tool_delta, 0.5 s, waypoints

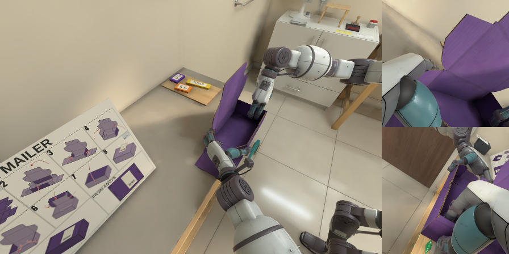R 314 577 616, 0 100 1, -56 1 -83, 7, tips 20 44 152, 29 71 154, 6 72 150. L 170 575 459, 55 30 77, 82 -4 -57, 119, tips 21 22 147, 31 -140 146, 8 -140 151. Base. Camera 1416, 2 74 68, 100 -2 0

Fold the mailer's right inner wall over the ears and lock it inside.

R500501502499500499493t499519493i500484493m500494498 L498500501498500498500t506509494i499490492m499492493 B500500500
